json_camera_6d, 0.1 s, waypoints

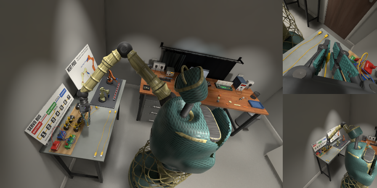R -424 226 1064, 19 98 -6, -92 15 -37, 11. Base. Camera 1140, 15 -70 -70
{"arm": {"position": [-0.424, 0.226, 1.064], "rotation": [0.354, -0.126, -0.927, -0.916, 0.155, -0.371], "gripper": 0.011}, "base": [0.000, 0.000, 0.000]}

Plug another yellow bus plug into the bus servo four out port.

{"arm": {"position": [-0.444, 0.179, 1.097], "rotation": [0.626, 0.137, -0.768, -0.750, 0.375, -0.544], "gripper": 0.000}, "base": [0.000, 0.000, -0.001]}
